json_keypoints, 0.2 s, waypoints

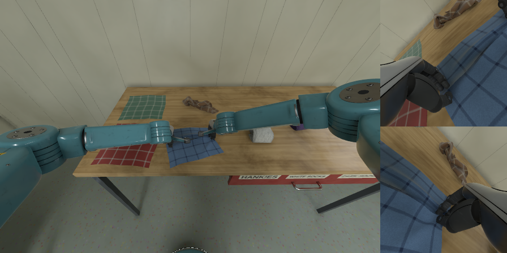R 598 -106 815, 0 0 -100, 100 0 0, 0, tips 15 47 121, 23 57 125, 3 54 124. L 561 90 813, 1 -1 -100, -99 -11 -1, 11, tips 16 -39 120, 21 -62 123, 4 -69 124. Base. Head 0 45. Camera 166 0 1321, 71 0 -71, 0 -100 0
{"right": {"points": [597.7, -106.6, 934.9, 587.9, -106.4, 814.8, 607.9, -106.3, 814.9], "thumb": [15.4, 47.1, 121.5], "index": [23.1, 57.1, 125.1], "middle": [2.9, 53.6, 123.6]}, "left": {"points": [560.1, 90.5, 933.0, 545.5, 88.1, 812.9, 576.7, 91.6, 813.2], "thumb": [16.3, -39.1, 120.2], "index": [20.9, -62.2, 122.7], "middle": [4.2, -68.8, 123.5]}, "base": [0.0, 0.0, 0.000], "head": [0.000, 0.784]}

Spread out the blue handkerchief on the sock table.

{"right": {"points": [597.9, -106.9, 932.9, 587.8, -106.8, 812.9, 607.8, -106.7, 812.9], "thumb": [20.6, 74.7, 105.3], "index": [19.2, 33.3, 113.1], "middle": [4.5, 44.5, 119.4]}, "left": {"points": [560.2, 90.6, 931.8, 548.9, 88.5, 811.8, 573.0, 91.2, 811.9], "thumb": [15.8, -35.6, 120.8], "index": [20.9, -62.5, 123.3], "middle": [4.2, -66.4, 124.0]}, "base": [0.0, -0.1, 0.000]}
